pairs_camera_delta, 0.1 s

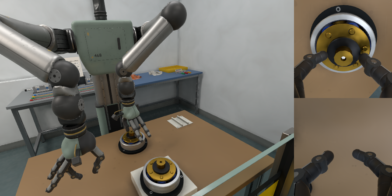R -192 237 479, 7 93 35, -91 20 -37, 29, tips 0 -24 145, 23 100 131, 0 23 146, -23 102 129. L -76 167 747, 6 93 35, -69 -21 69, 49, tips 0 35 144, 23 -98 133, 0 -32 146, -23 -103 129. Base. Camera 494, -6 -93 -36

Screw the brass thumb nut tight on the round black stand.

R: position x=+0 y=+0 z=+0 rotation rx=+0.0 ry=+0.0 rz=+0.1 grip=+1 thumb thumb_x=+0 thumb_y=+1 thumb_z=+0 index index_x=+0 index_y=+2 index_z=-2 middle middle_x=+0 middle_y=+0 middle_z=+0 ring ring_x=+0 ring_y=-1 ring_z=+0 | L: position x=-1 y=-6 z=-2 grip=+1 thumb thumb_x=+0 thumb_y=+0 thumb_z=+0 index index_x=+0 index_y=-4 index_z=-3 middle middle_x=+0 middle_y=+0 middle_z=+0 ring ring_x=+0 ring_y=+0 ring_z=+1 | base forward=+0 left=+0 turn_left=+0.0
